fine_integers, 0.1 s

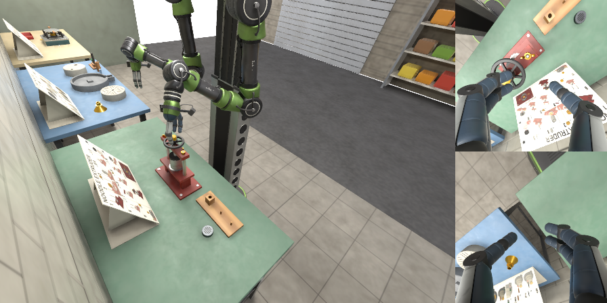R 221 -461 280, 1 0 -100, 51 86 0, 45, tips 0 -31 145, 12 30 146, -12 30 146. L 362 172 337, 0 -1 -100, 75 66 0, 59, tips 0 39 145, 12 -38 147, -12 -38 146. Base. Camera 693 789 856, -55 -52 -65, -74 67 9
22111,-46120,27980,8224,30261,38,4458,0,-3150,14503,1151,3003,14637,-1152,3033,14623,36198,17169,33699,12910,28557,-109,5937,0,3858,14546,1152,-3815,14672,-1151,-3763,14644,0,0,0

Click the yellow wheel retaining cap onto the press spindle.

22126,-46108,27982,8201,30263,41,4461,0,-3078,14497,1151,3012,14631,-1152,3052,14622,38105,21713,35460,10651,29538,72,6022,0,3885,14548,1151,-3853,14665,-1151,-3791,14644,17,11,-2
